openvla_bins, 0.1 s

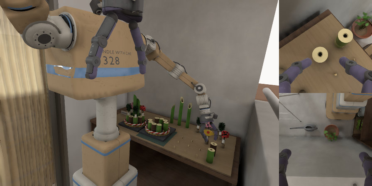R -35 -48 307, -5 97 23, 59 -16 80, 126, tips 0 -74 146, 0 74 147. L 424 272 903, 11 97 -23, -94 2 -35, 52, tips 0 34 146, 0 -34 147. Base. Camera 560, 5 -97 -23

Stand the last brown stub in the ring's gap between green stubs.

128 128 128 128 128 128 255 128 128 128 128 128 128 131 129 126 128 128 128 105 128 128 128 128 128 128 128 128 128
